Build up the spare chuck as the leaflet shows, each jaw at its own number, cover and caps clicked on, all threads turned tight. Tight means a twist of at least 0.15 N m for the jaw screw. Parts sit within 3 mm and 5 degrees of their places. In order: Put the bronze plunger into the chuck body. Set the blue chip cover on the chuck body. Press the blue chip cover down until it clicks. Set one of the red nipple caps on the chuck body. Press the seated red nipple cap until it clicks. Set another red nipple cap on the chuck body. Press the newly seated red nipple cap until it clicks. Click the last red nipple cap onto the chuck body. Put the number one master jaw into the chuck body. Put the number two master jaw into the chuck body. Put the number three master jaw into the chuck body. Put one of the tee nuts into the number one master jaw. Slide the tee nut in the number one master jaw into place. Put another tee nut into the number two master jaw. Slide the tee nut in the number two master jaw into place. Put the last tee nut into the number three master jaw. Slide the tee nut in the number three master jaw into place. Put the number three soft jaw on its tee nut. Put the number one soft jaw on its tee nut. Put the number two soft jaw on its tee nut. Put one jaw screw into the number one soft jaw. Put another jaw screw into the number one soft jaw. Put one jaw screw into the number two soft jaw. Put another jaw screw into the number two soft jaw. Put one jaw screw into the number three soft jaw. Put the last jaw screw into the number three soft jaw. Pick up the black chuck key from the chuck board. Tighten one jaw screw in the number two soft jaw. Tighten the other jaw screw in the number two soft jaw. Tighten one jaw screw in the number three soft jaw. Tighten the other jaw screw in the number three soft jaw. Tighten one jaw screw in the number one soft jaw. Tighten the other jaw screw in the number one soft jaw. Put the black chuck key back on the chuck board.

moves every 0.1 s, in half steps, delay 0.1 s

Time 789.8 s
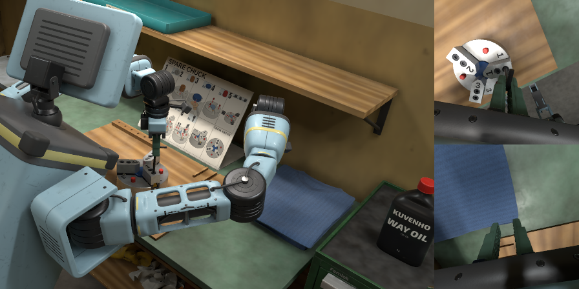C530 R546690531500600500435500424022e529656459 L471683538503600500503500400006e407639580

L498502496500618500500e506526506
L498502496498618500500
L496502498498618500500
L496502498500616500500e506520502
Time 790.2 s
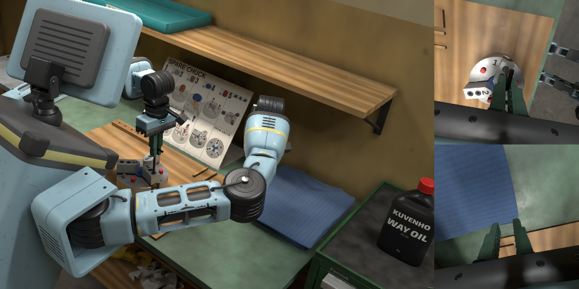C530 R546690531500600500435500424022e529656459 L471684537502600498425500434006e408644581

L496504498500616500500
L496502500500616500500
L496502502498618500500e506516500
L496502502498616500500
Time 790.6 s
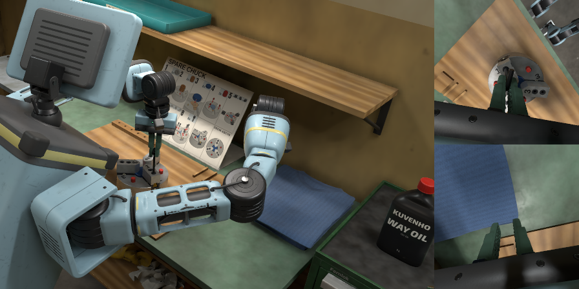C530 R546690531500600500435500424022e529656459 L470684537499600498401500516006e410649581

L498502502500616500500
L498502502500618500500e508512496
L498502504500616500500
L500502504500616500500
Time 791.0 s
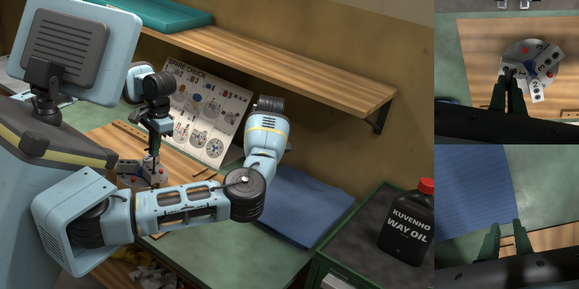C530 R546690531500600500435500424022e529656459 L470684537497600499449500586006e412652581

L500502504500618500500e504510498
L502502504500610500500
L500502502500568500500
hold
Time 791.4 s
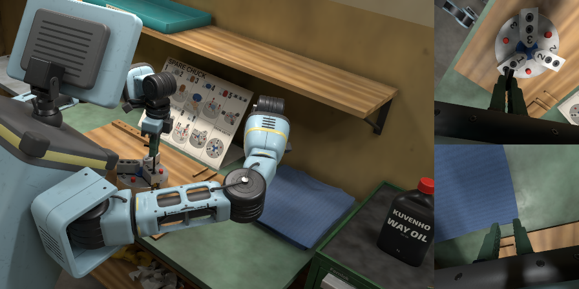C530 R546691531500600500435500424022e529657459 L470684538497600501532500595006e413655580

L500502500500504500500
hold
hold
L500494500500498500500e494488502
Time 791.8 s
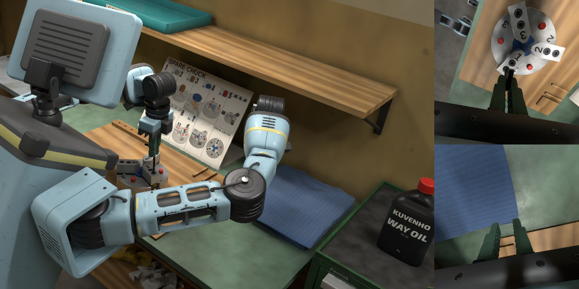C530 R546690531500600500435500424022e529656459 L470684538497600502542500591006e413655580

L500486500500494500500e494480500
L500486500500484500500e496478498
L500492500500468500500
L500494498500432500500
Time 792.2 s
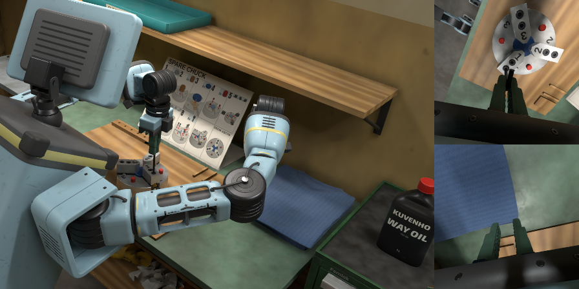C530 R546690531500600500435500424022e529656459 L470682538497600501537500593006e412652580

L500498498500398500500
L500500496500384500500e494488502
L500500496500382500500
L500500496500382500500e490484504
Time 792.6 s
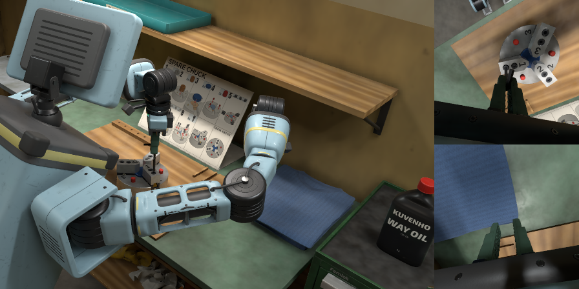C530 R546690531500600500435500424022e529656459 L470682538497600499471500596006e411650580

L502500496500382500500
L504500498500382500500e490480502
L504500498500382500500
L504500498500380500500e490478500
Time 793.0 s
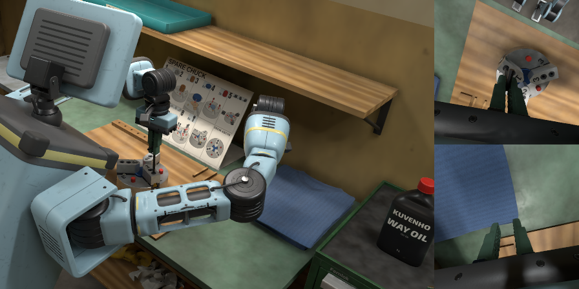C530 R546690531500600500435500424022e529656459 L470682537499600497407500538006e409646581

L504500500498380500500
L504500502498380502500e490476498
L502500502500380502500
L502500502502380500500e490470494
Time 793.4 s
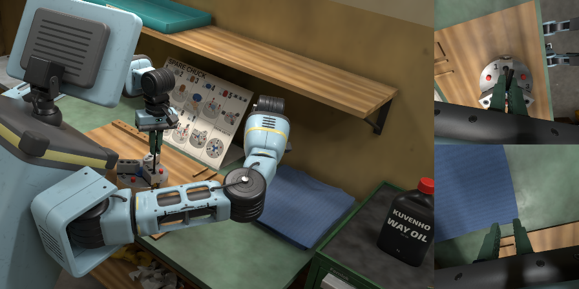C530 R546690531500600500435500424022e529656459 L471682537501600497413500451006e407641581

L502500502500380500500
L502500504500382500500e492470490
L500500504500380500500
L500500504500382500500e492468486
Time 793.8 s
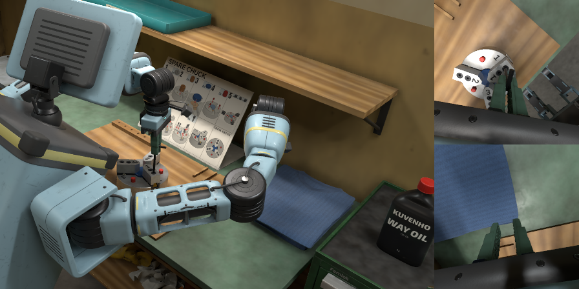C530 R546690531500600500435500424022e529656459 L471682537503600500484500401006e406635579

L498500504500382500500
L498500502500380500500
L498500502500380500500e494468482
L498500502500382500500
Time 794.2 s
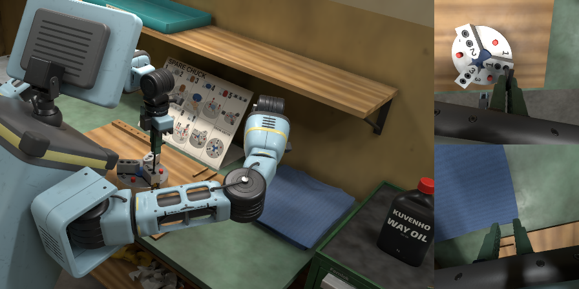C530 R546690531500600500435500424022e529656459 L471682538502600502567500426006e404629576

L498498502500386500500
L496502502500406500500e500496496
L498504502500430500500e502510506
L498506502500462500500
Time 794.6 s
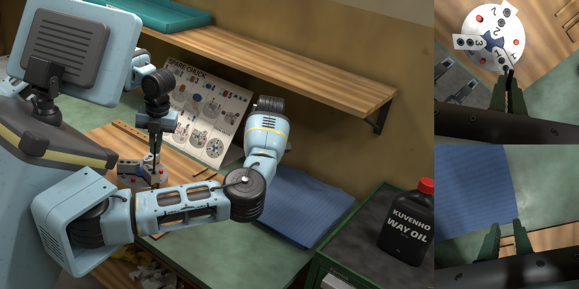C530 R546690531500600500435500424022e529656459 L471682538500600503600500498006e403624573

L500508500
L500506498500508500500
L500506498500516500500
hold
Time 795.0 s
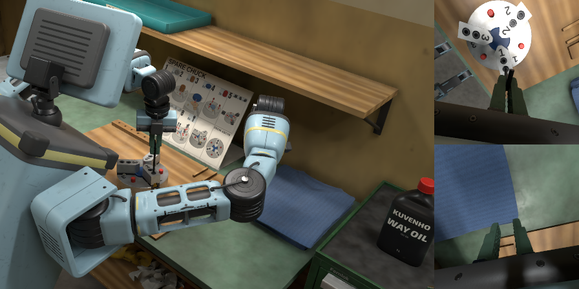C530 R546690531500600500435500424022e529656459 L470683539500600504599500513006e404625574

hold
L500502500498496500500
L500500500498490500500
L500500500500490500500
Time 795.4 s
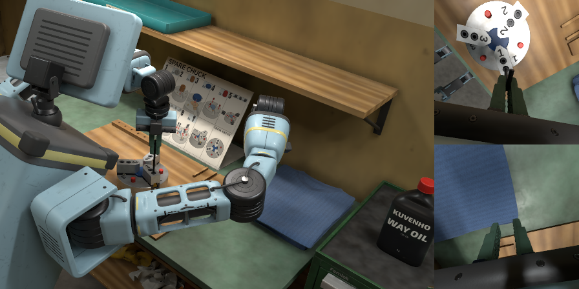C530 R546690531500600500435500424022e529656459 L470683539500600503599500510006e404626574

L500502498500494500500
L500502498500500500500
L500502498500504500500
L502500500500506500500
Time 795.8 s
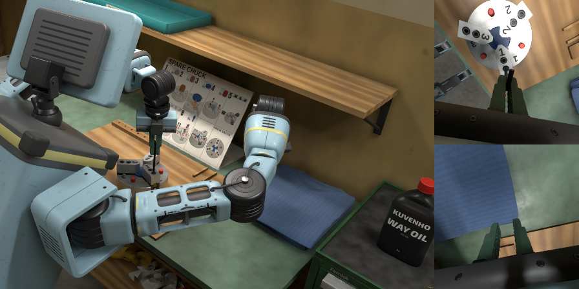C530 R546690531500600500435500424022e529656459 L470683538500600503599500515006e404626574

hold
L502500500500496500500
L500500498500492500500
L500502500500502500500
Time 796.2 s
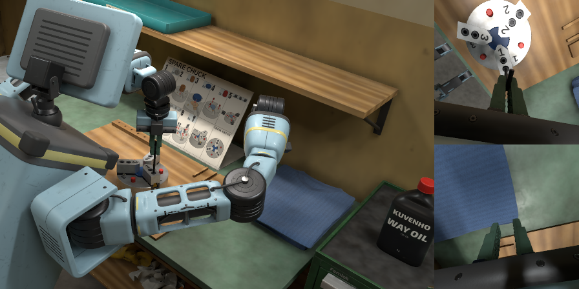C530 R546690531500600500435500424022e529656459 L471683538499600503599500514006e404626574

L500502500498514500500
L500502500498512500500
hold
L500500500500502500500
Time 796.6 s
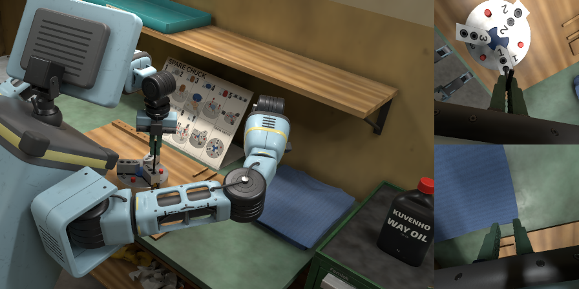C530 R546690531500600500435500424022e529656459 L471684538499600503600500509006e404627575

hold
hold
L502500500500548500500
L504500500500596498500e504522514
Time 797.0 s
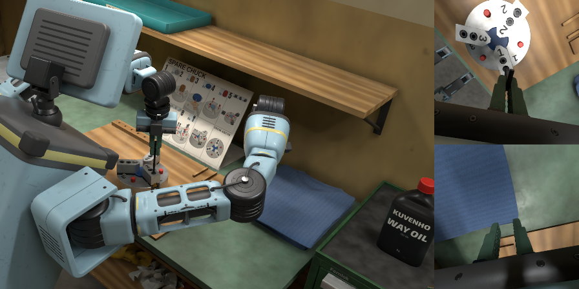C530 R546690531500600500435500424022e529656459 L471684538499600503600500508006e404627575

L504502500500614498500
L504502498500614500500e504526514
L502502498500614500500
L502502496500616500500
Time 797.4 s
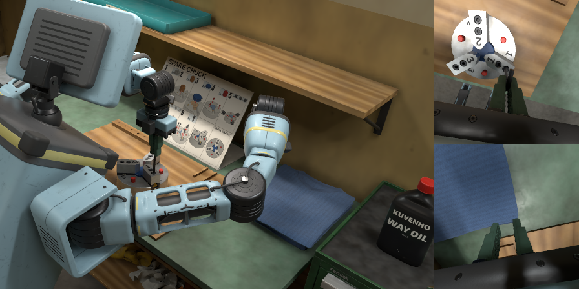C530 R546690531500600500435500424022e529656459 L471684538502600502577500436006e405632578

L502502496498616500500e506530512
L500502496498616500500
L500502496500618498500e504526510
L498502496500616498500
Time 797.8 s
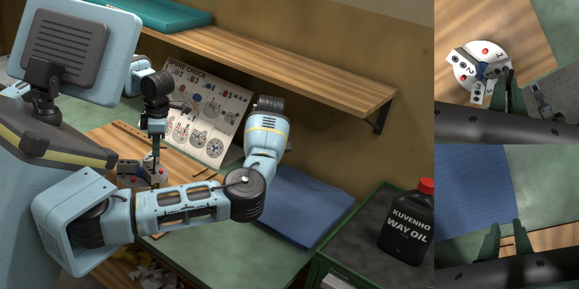C530 R546690531500600500435500424022e529656459 L471684538503600500500500400006e407639580

L498502496500616500500e508524504
L498502496500616500500
L498502498500616500500
L498502498500616500500e506520502
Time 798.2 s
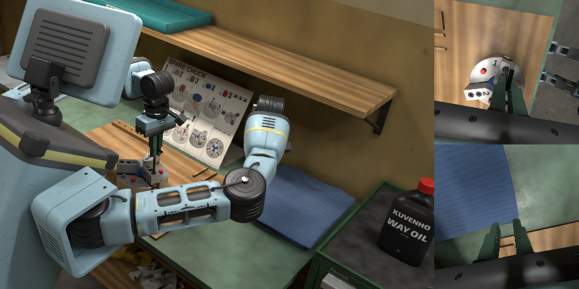C530 R547690531500600500435500424022e529656459 L471684537502600498423500436006e408644582

L496502498500614500500
L496502500498614500500
L496502502498616500500e504518502
L496502502500616500500
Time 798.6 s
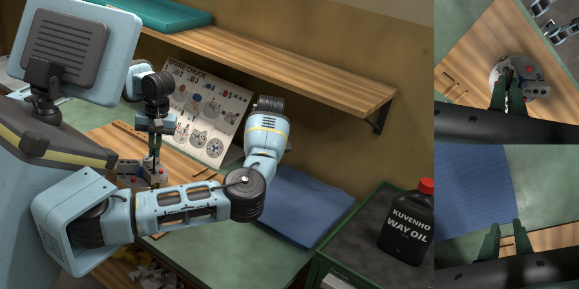C530 R546690531500600500435500424022e529656459 L470684537500600497401500517006e410649582

L498502502500616500500
L498502502500616500500e508512496
L498502504500616500500
L500502504500616500500
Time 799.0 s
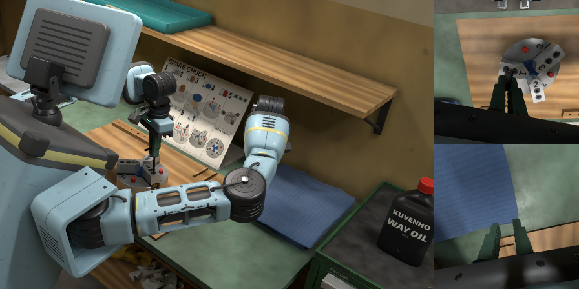C530 R546690531500600500435500424022e529656459 L470684537497600498450500587006e411652581

L500502504500616500500e504508498
L500502504500608500500
L500502502500566500500
L500502502500524500500
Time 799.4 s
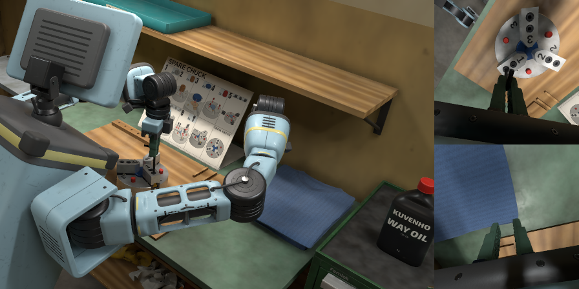C530 R546690531500600500435500424022e529656459 L470684538497600501532500595006e412654581

hold
L500502500
L500500500
L500494500500498500500e500490498
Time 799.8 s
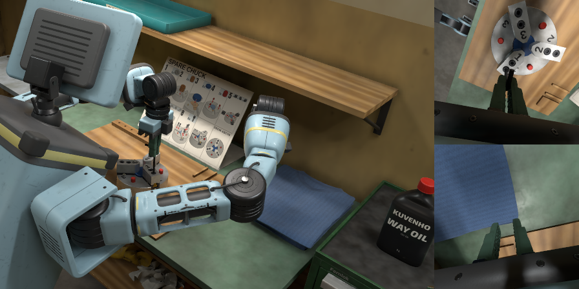C530 R546690531500600500435500424022e529656459 L470684538497600501542500591006e412655581

L500488500500494500500e496476498
L500486500500484500500
L500490500500468500500
L500496498500432500500
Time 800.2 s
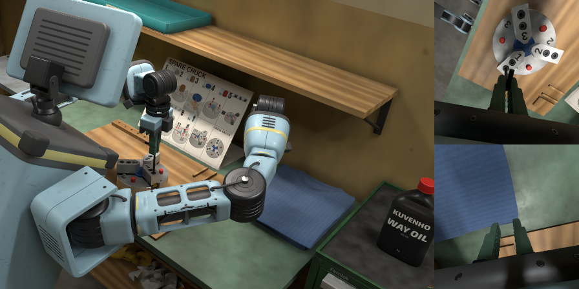C530 R546690531500600500435500424022e529656459 L470682538497600501533500594006e412651580

L500500496500398500500e496486500
L500500496500384500500
L500500496500382500500
L500500496500382500500e492484502
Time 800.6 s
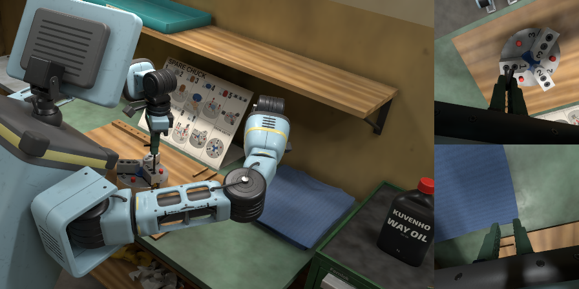C530 R546690531500600500435500424022e529656459 L470682538497600499460500592006e411649581

L502500496500380502500
L502500498500382502500e492480500
L504500498500380500500
L504500500500380500500e490476500
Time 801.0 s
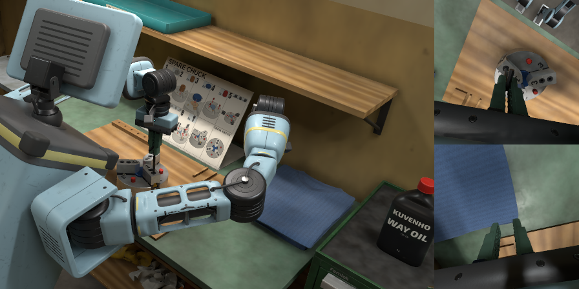C530 R547690531500600500435500424022e529656459 L470682537499600497404500527006e409646581

L504500500500380500500
L504500500500380500500
L502500502500380500500e490474496
L502500502500382500500
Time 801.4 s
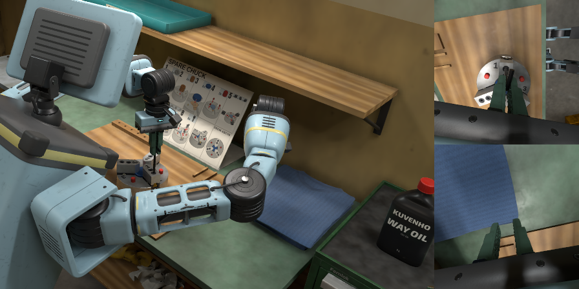C530 R546690531500600500435500424022e529656459 L471682537502600498419500441006e407641581

L502498502500382500500e490470492
L502500502500382500500
L500500504500382500500e492468488
L500500504500382500500
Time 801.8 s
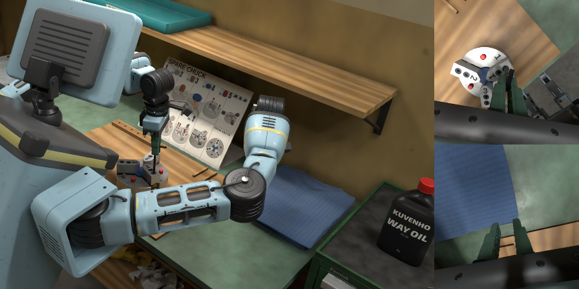C530 R546690531500600500435500424022e529656459 L471682537503600500495500400006e405635579

L500500504500380500500e492468484
L498500502498380500500
L498500502500380500500e492466480
L496500502500380500500
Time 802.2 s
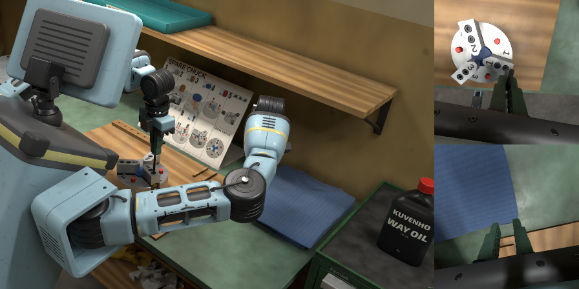C530 R547690531500600500435500424022e529656459 L471682538502600502575500434006e404628576

L496500502500384500500
L498502502500406500500e500496496
L498502502500432500500e504510506
L500506500500462500500
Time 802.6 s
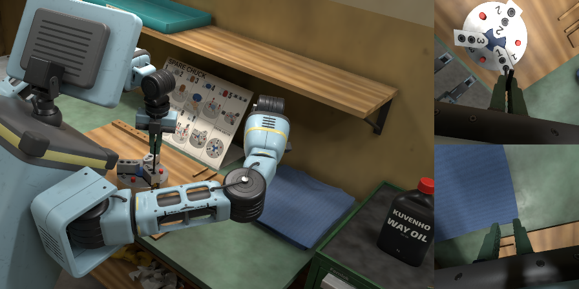C530 R546690531500600500435500424022e529656459 L471683538500600503600500504006e403623573

L500508500
L500506500500506500500
L500504500500514500500
L500502500500512500500
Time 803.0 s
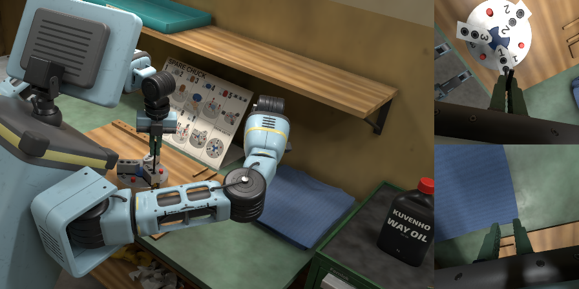C530 R546690531500600500435500424022e529656459 L471684538500600503599500512006e403625574

hold
hold
L502500500500548500500
L504500500500596500500
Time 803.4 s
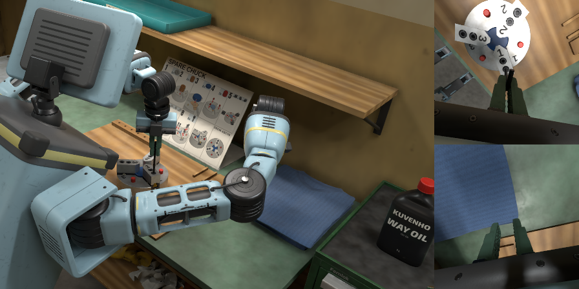C530 R546690531500600500435500424022e529656459 L471684538500600503600500504006e404625574

L504500498500614500500e506528516
L504500498500614500500
L502500498500616500500e502528516
L502502498498616500500
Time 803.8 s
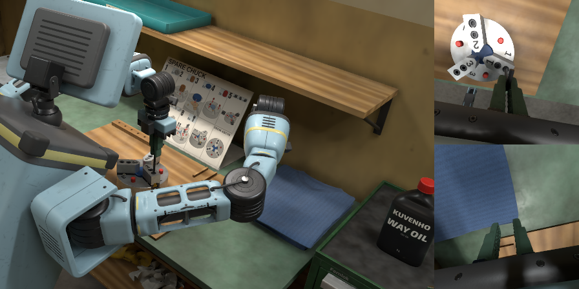C530 R546690531500600500435500424022e529656459 L471684538502600503569501427006e405632577

L502502496498616500500e504526512
L500502496500616500500
L500502496500616498500
L500502496500616500500e506528508
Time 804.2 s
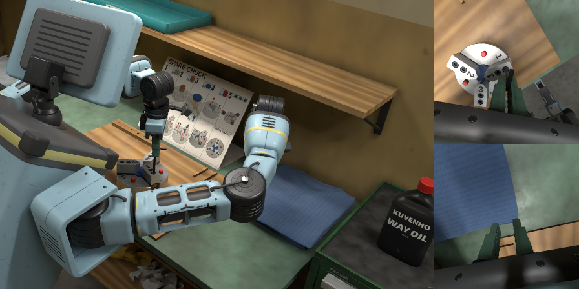C530 R546690531500600500435500424022e529656459 L471684537503600500489500401006e406638580

L498502496500614500500
L498502496500616500500
L498502498498616500500e506522504
L496502498498616500500
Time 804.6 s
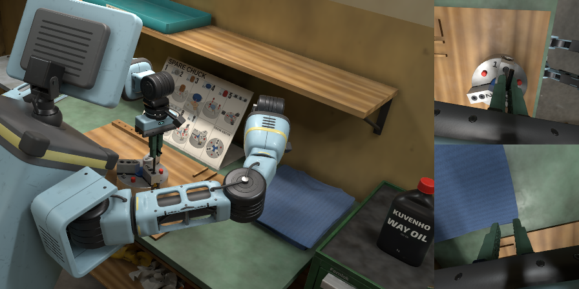C530 R546690531500600500435500424022e529656459 L471684537502600498417500444006e408644581

L496502498500616500500
L496502498500616500500e506516500
L496502500500616500500
L496502502498616500500
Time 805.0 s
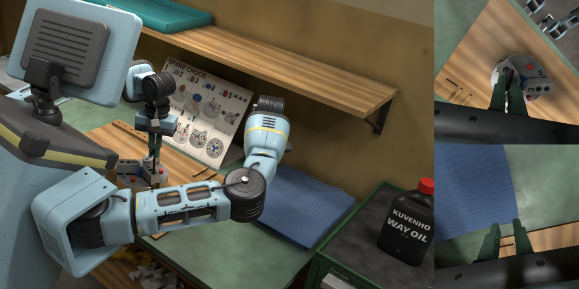C530 R547690531500600500435500424022e529656459 L470685537499600497404500527006e410648582

L498502502500618500500
L498502502500616500500e506514498
L498502504500616500500
L500502504500616500500
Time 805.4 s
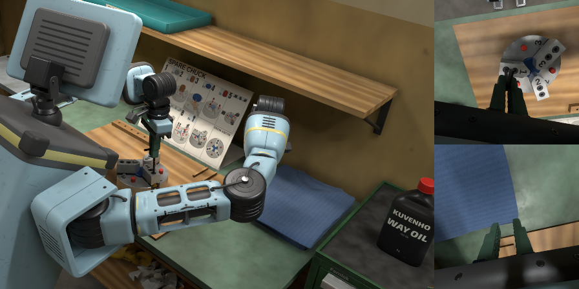C530 R546690531500600500435500424022e529656459 L470685537497600499459500591006e411652581

L500502504500616500500e504508498
L502502504500606500500
L502502502500568500500
hold
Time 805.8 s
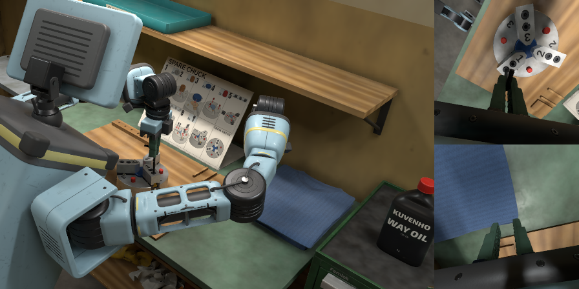C530 R546690531500600500435500424022e529657459 L470685538497600501537500593006e412654581

hold
hold
L500494500e494488502
L500488500500494500500e494480500
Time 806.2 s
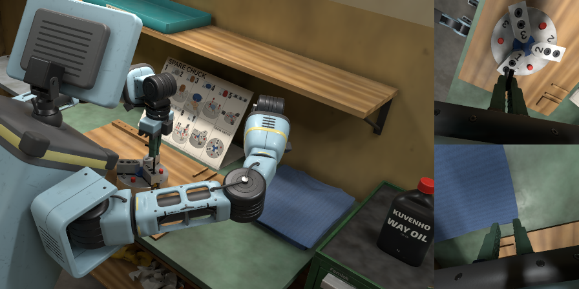C530 R546690531500600500435500424022e529656459 L470685538497600502542500591006e413654580

L500486500500482500500e496478498
L500490500500466500500
L500496500500432500500
L500500498500400500500
